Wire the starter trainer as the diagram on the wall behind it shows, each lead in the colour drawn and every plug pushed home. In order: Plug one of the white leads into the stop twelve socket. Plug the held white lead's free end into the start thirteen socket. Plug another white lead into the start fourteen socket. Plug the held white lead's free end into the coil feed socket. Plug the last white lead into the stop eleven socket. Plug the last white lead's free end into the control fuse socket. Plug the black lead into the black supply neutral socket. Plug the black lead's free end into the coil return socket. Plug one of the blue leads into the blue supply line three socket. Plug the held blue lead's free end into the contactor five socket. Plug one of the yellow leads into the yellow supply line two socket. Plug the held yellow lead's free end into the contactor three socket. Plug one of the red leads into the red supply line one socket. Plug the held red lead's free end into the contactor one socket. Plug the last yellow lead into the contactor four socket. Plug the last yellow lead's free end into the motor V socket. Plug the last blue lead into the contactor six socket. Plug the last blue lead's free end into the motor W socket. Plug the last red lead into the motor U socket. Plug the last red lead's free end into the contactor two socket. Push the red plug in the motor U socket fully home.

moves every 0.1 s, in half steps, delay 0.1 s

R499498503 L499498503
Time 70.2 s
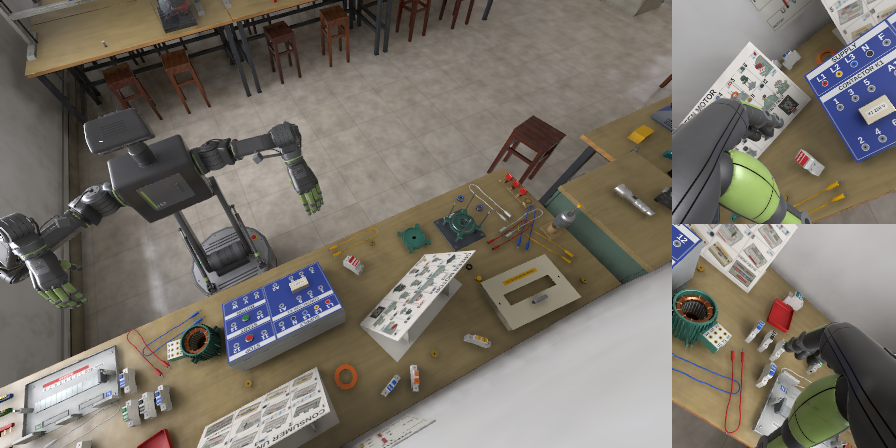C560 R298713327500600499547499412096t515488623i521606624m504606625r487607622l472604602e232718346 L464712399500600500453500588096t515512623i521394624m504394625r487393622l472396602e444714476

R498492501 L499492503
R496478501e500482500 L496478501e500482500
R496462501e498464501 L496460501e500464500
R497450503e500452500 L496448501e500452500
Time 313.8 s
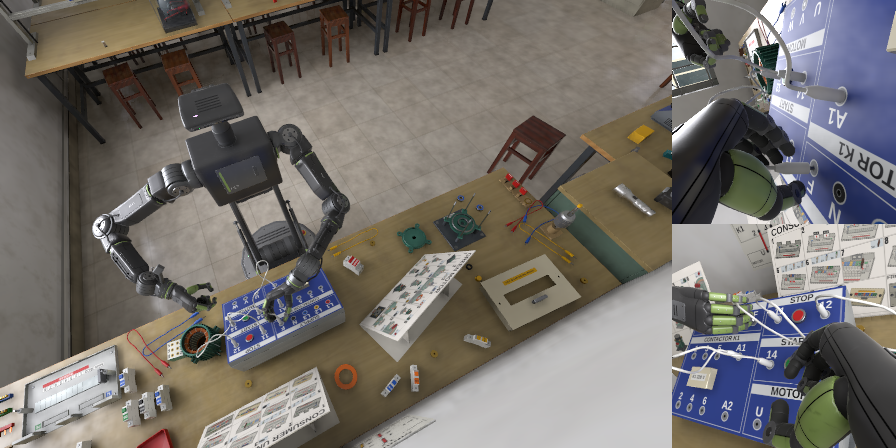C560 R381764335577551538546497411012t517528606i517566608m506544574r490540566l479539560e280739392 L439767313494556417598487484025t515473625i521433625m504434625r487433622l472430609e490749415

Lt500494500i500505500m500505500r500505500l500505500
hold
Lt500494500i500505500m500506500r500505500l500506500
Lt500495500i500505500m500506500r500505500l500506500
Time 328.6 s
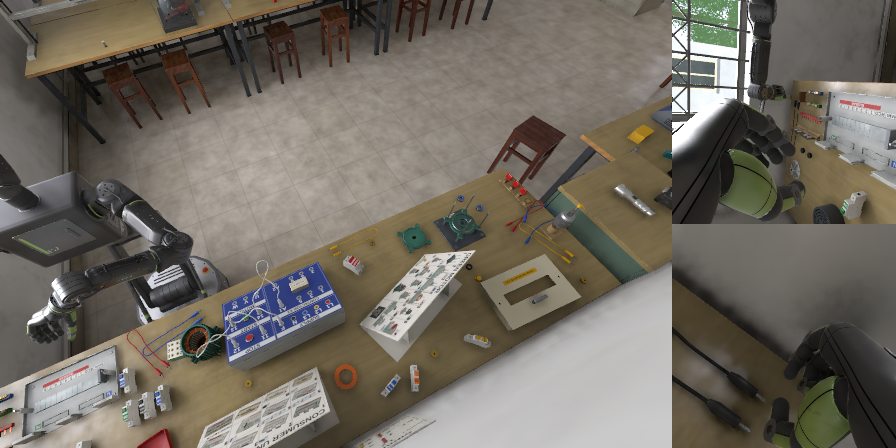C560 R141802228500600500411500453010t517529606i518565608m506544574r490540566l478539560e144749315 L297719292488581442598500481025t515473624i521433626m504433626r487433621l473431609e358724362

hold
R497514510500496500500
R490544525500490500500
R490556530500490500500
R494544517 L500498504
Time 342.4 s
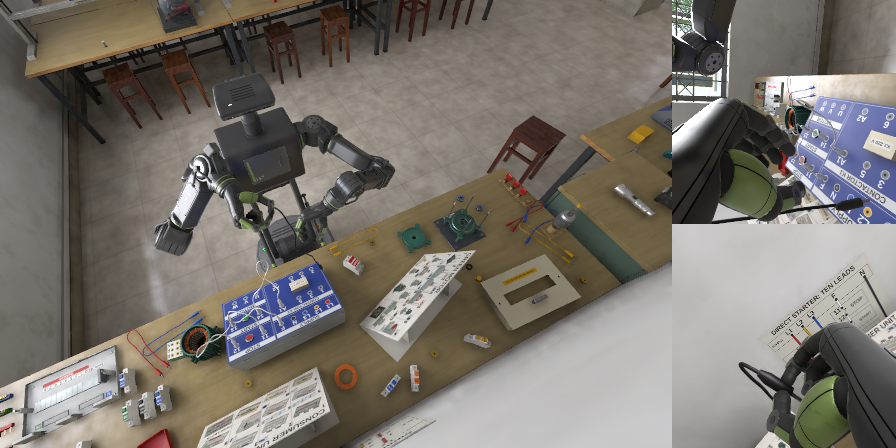C560 R456656344595525483482500402000t518536606i519556607m506545563r490543556l478542551e367701358 L472719365488581442598500480025t515473624i521433626m504433626r487433621l473431609e532723434

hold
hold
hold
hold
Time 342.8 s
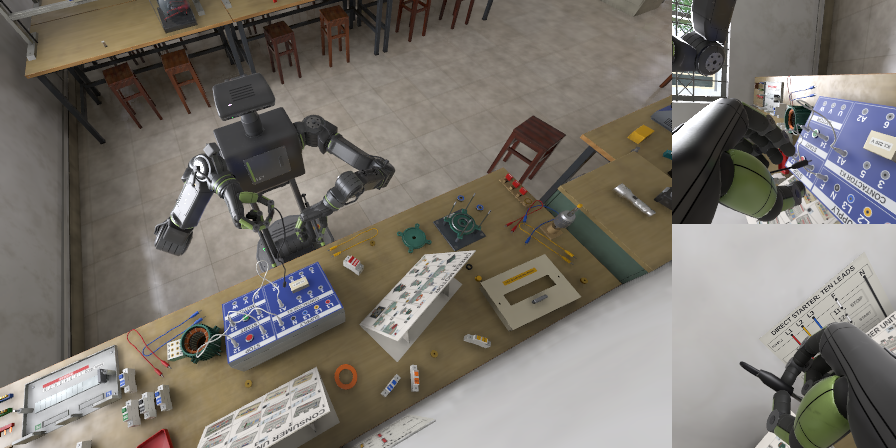C560 R456656344595525483482500402000t518536606i519556607m506545563r490543556l478542551e367701358 L472719365488581442598500480025t515473624i521433626m504433626r487433621l473431609e532723434

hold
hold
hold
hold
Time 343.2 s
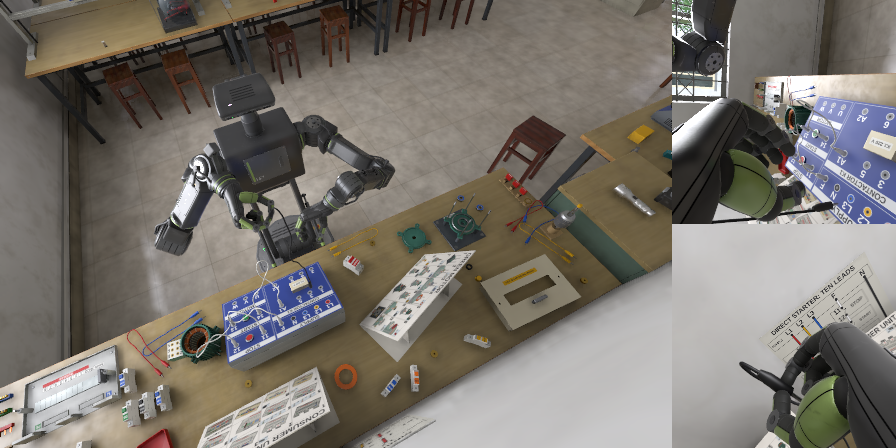C560 R456656344595525483482500402000t518536606i519556607m506545563r490543556l478542551e367701358 L472719365488581442598500480025t515473624i521433626m504433626r487433621l473431609e532723434

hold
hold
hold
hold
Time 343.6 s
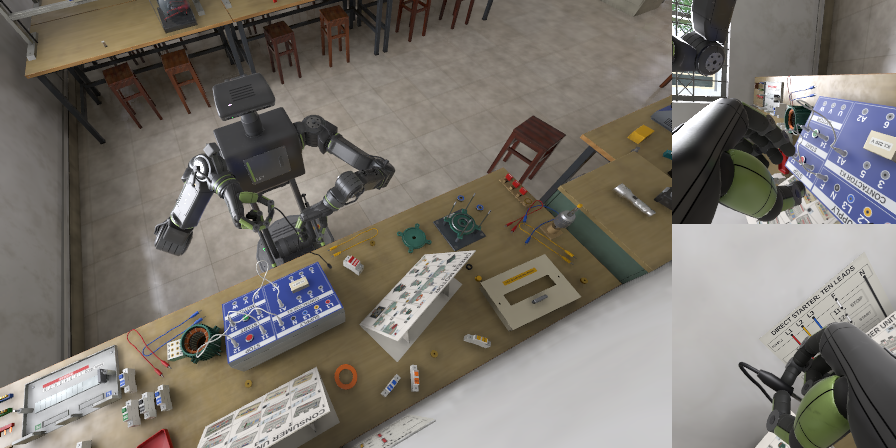C560 R456656344595525483482500402000t518536606i519556607m506545563r490543556l478542551e367701358 L472719365488581442598500480025t515473624i521433626m504433626r487433621l473431609e532723434

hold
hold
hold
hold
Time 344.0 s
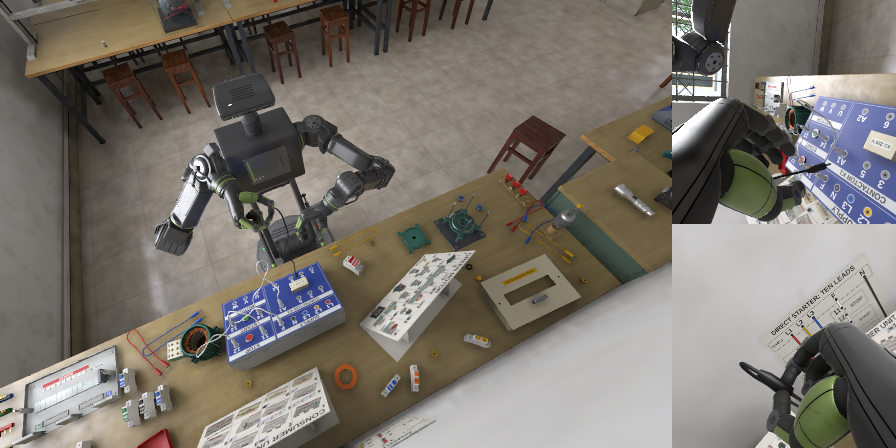C560 R456656344595525483482500402000t518536606i519556607m506545563r490543556l478542551e367701358 L472719365488581442598500480025t515473624i521433626m504433626r487433621l473431609e532723434

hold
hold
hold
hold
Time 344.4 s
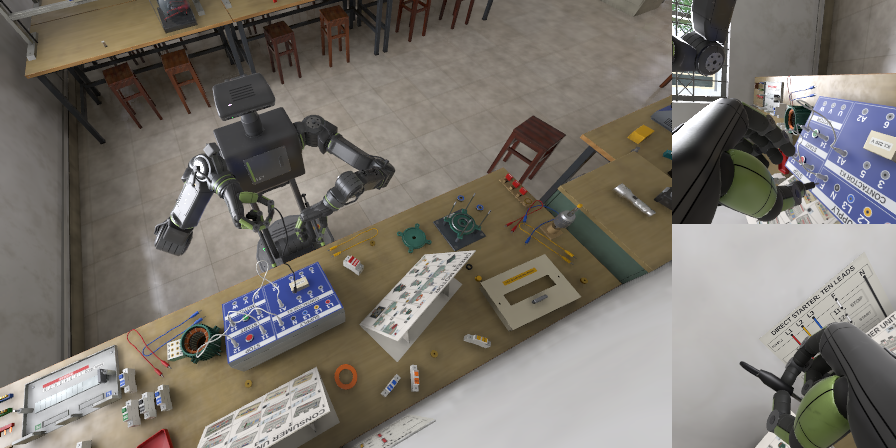C560 R456656344595525483482500402000t518536606i519556607m506545563r490543556l478542551e367701358 L472719365488581442598500480025t515473624i521433626m504433626r487433621l473431609e532723434

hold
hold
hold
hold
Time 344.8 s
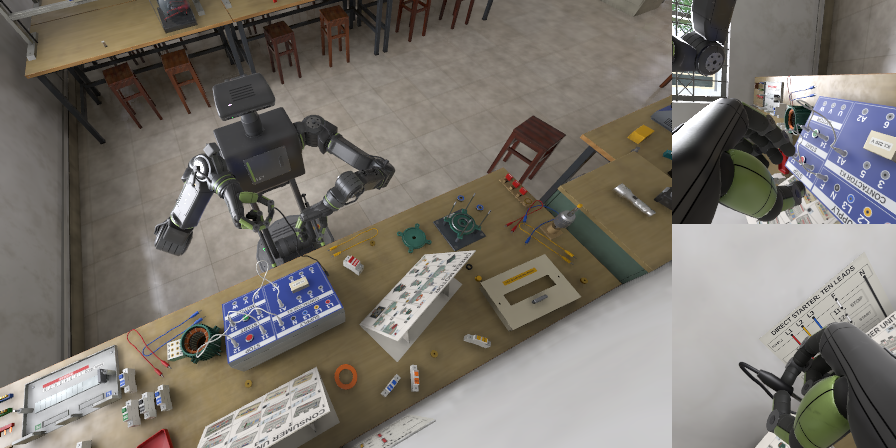C560 R456656344595525483482500402000t518536606i519556607m506545563r490543556l478542551e367701358 L472719365488581442598500480025t515473624i521433626m504433626r487433621l473431609e532723434

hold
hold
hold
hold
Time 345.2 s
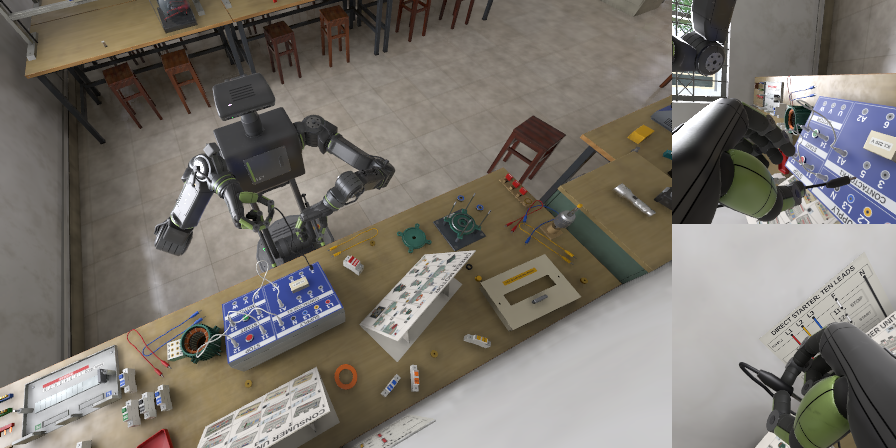C560 R456656344595525483482500402000t518536606i519556607m506545563r490543556l478542551e367701358 L472719365488581442598500480025t515473624i521433626m504433626r487433621l473431609e532723434

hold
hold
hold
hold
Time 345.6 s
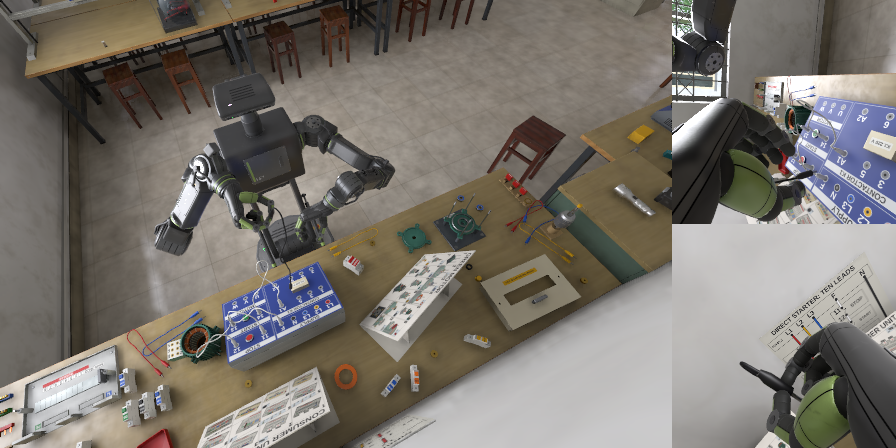C560 R456656344595525483482500402000t518536606i519556607m506545563r490543556l478542551e367701358 L472719365488581442598500480025t515473624i521433626m504433626r487433621l473431609e532723434

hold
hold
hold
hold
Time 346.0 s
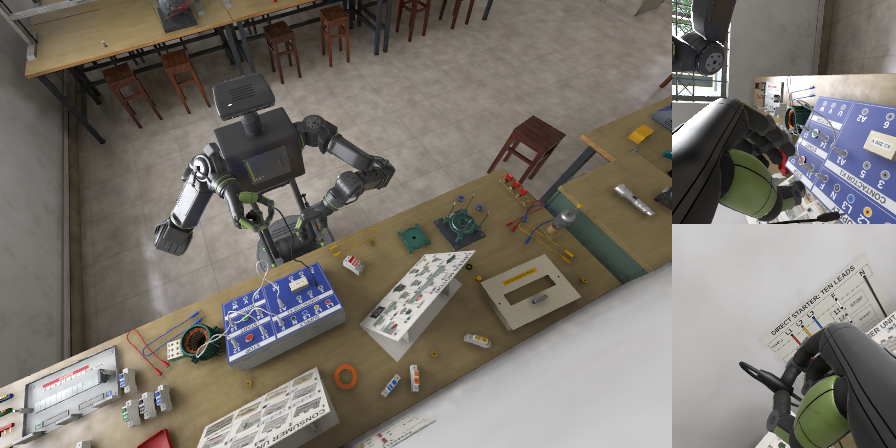C560 R456656344595525483482500402000t518536606i519556607m506545563r490543556l478542551e367701358 L472719365488581442598500480025t515473624i521433626m504433626r487433621l473431609e532723434

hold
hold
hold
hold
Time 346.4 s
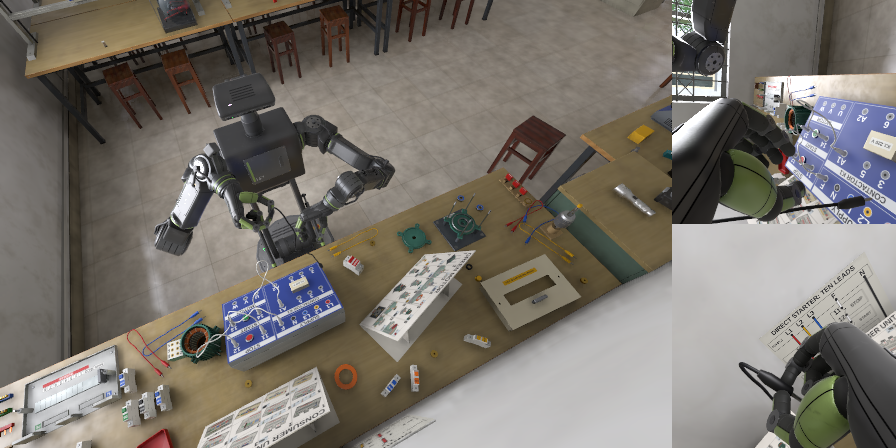C560 R456656344595525483482500402000t518536606i519556607m506545563r490543556l478542551e367701358 L472719365488581442598500480025t515473624i521433626m504433626r487433621l473431609e532723434

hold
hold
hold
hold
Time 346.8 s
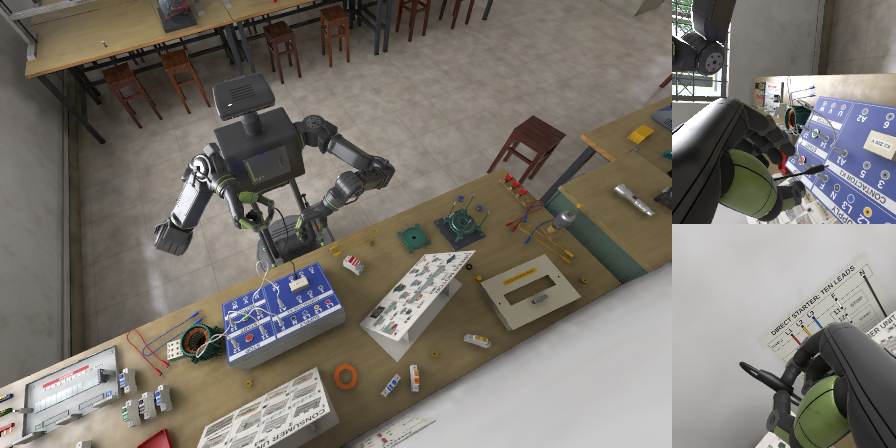C560 R456656344595525483482500402000t518536606i519556607m506545563r490543556l478542551e367701358 L472719365488581442598500480025t515473624i521433626m504433626r487433621l473431609e532723434

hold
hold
Rt500510495
hold
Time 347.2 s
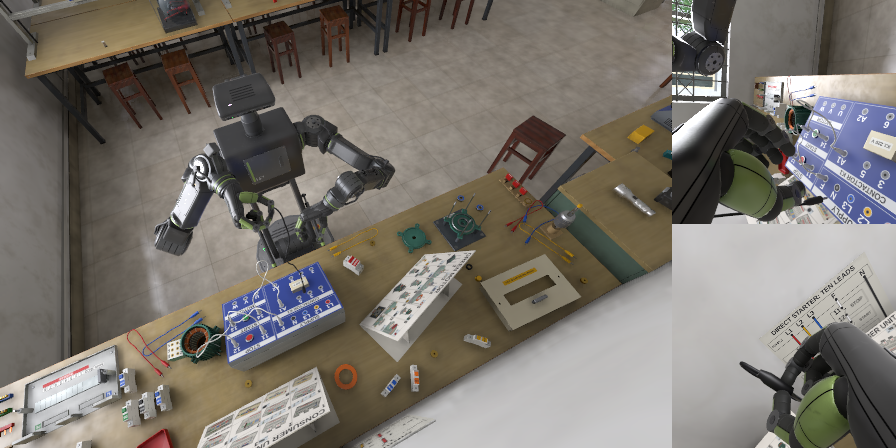C560 R456656344595525483482500402000t518536606i519556607m506545563r490543556l478542551e367701358 L472719365488581442598500480025t515473624i521433626m504433626r487433621l473431609e532723434

hold
hold
hold
hold
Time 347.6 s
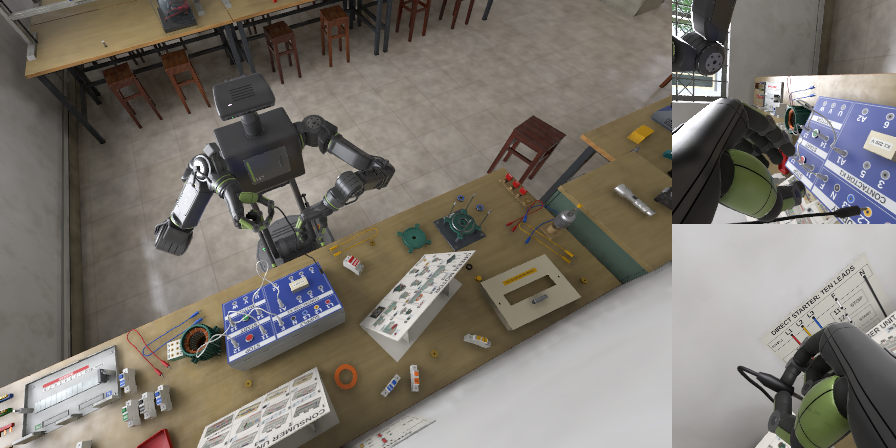C560 R456656344595525483482500402000t517536606i519556607m506545563r490543556l478542551e367701358 L472719365488581442598500480025t515473624i521433626m504433626r487433621l473431609e532723434

hold
hold
hold
hold
